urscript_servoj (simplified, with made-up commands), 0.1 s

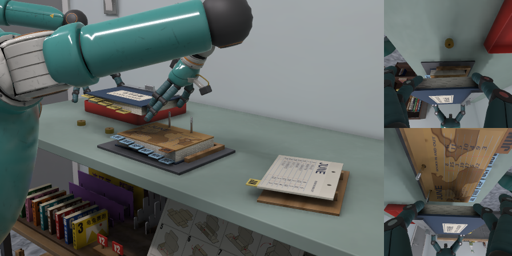R joints 115 78 -90 106 -54 57 36, 493 -133 117, -1 52 -85, -99 -10 -5, 115, tips 0 -55 146, 12 96 135, -12 57 146. L joints 110 77 -82 109 -60 57 46, 486 111 119, 1 -53 -85, 100 -5 5, 115, tips 0 55 146, 12 -96 134, -12 -57 146. Torso joints 415. Base. Camera -365 -964 406, 72 63 -28, 66 -75 1
right: servoj([2.0109, 1.3628, -1.5682, 1.8525, -0.9444, 1.0006, 0.6294])
right: rq_move(23)
right: set_thumb([0.000, -0.055, 0.146])
right: set_index([0.012, 0.096, 0.135])
right: set_middle([-0.012, 0.057, 0.146])
left: servoj([1.9216, 1.3400, -1.4315, 1.9072, -1.0413, 0.9928, 0.7957])
left: rq_move(23)
left: set_thumb([0.000, 0.055, 0.146])
left: set_index([0.012, -0.096, 0.134])
left: set_middle([-0.012, -0.057, 0.146])
set_torso([0.415])
set_base([0.000, 0.000, 0.0000])

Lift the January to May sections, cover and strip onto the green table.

right: servoj([2.0438, 1.2239, -1.5619, 1.8524, -0.9902, 0.9304, 0.7681])
right: rq_move(22)
right: set_thumb([0.000, -0.056, 0.146])
right: set_index([0.012, 0.095, 0.135])
right: set_middle([-0.012, 0.056, 0.147])
left: servoj([1.8605, 1.4507, -1.3954, 1.9023, -0.9758, 1.0321, 0.6535])
left: rq_move(22)
left: set_thumb([0.000, 0.056, 0.146])
left: set_middle([-0.012, -0.055, 0.147])
set_base([0.000, 0.000, 0.0001])
